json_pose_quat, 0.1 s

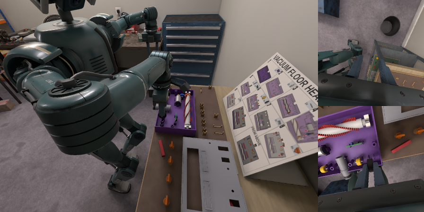R 372 -116 111, 0 0 -100, -1 -100 0, 13. L 260 346 165, 0 1 -100, 100 0 0, 40. Base. Camera 430 -528 507, -13 74 -66, 99 14 -4
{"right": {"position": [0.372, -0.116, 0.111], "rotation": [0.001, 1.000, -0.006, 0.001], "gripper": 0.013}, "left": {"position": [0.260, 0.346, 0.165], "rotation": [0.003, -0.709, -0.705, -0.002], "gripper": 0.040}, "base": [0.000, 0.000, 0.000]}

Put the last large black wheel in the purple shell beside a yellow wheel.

{"right": {"position": [0.370, -0.117, 0.094], "rotation": [0.001, 1.000, -0.006, 0.000], "gripper": 0.009}}
